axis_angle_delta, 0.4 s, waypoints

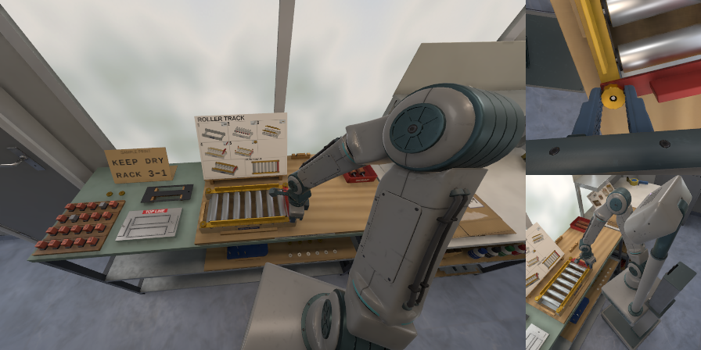R 370 169 93, 0 0 -100, 98 22 0, 23. Base. Head 18 48. Camera -2 175 734, 64 21 -74, 31 -95 0

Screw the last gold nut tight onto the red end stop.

position: 0.0 0.0 0.1; rotation: 0.00 0.00 1.00 7.3; gripper: 3.8
base: 0.0 0.0 0.0
